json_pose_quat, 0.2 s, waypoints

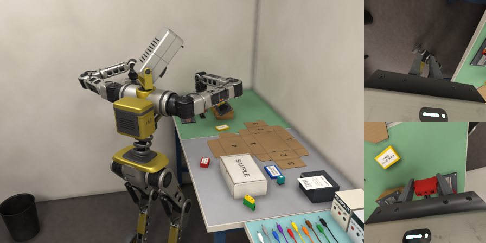R 438 -98 111, -1 0 -100, -60 80 0, 55. L 309 303 174, 0 0 -100, 55 -84 0, 21. Base. Camera -1124 -938 896, 76 48 -44, 52 -86 -4
{"right": {"position": [0.438, -0.098, 0.111], "rotation": [0.005, 0.313, -0.950, 0.001], "gripper": 0.055}, "left": {"position": [0.309, 0.303, 0.174], "rotation": [0.000, -0.958, -0.285, 0.002], "gripper": 0.021}, "base": [0.000, 0.000, 0.000]}

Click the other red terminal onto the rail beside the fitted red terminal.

{"right": {"position": [0.460, -0.038, 0.111], "rotation": [0.002, 0.304, -0.953, 0.001], "gripper": 0.045}, "left": {"position": [0.310, 0.303, 0.174]}}
